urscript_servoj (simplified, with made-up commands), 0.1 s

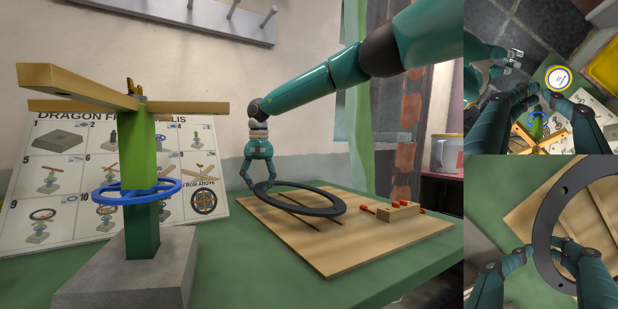R joints 97 77 -100 70 -70 73 -29, 531 -465 73, 0 0 -100, -79 -61 0, 22, tips 0 -19 144, 12 20 147, -12 20 147. L joints 154 65 -111 99 -43 91 70, 386 154 373, 0 0 -100, 96 27 0, 3, tips 0 11 145, 12 -9 146, -12 -9 146. Torso joints 471. Base. Head -40 6. Camera 178 -59 229, 76 -64 -11, -64 -76 0
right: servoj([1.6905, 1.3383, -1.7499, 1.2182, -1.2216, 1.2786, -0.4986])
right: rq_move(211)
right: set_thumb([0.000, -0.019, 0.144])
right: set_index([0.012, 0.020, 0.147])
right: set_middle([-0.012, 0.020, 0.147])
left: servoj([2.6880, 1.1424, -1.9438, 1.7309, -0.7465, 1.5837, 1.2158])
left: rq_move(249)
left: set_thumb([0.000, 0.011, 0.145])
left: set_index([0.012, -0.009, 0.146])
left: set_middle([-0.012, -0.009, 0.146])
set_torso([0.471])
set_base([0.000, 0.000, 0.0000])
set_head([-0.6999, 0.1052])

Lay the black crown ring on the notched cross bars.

right: servoj([1.7596, 1.3474, -1.7331, 1.2222, -1.2204, 1.3717, -0.4387])
right: rq_move(241)
right: set_thumb([0.000, 0.009, 0.131])
right: set_index([0.012, -0.004, 0.137])
right: set_middle([-0.012, -0.007, 0.136])
left: set_middle([-0.012, -0.010, 0.146])
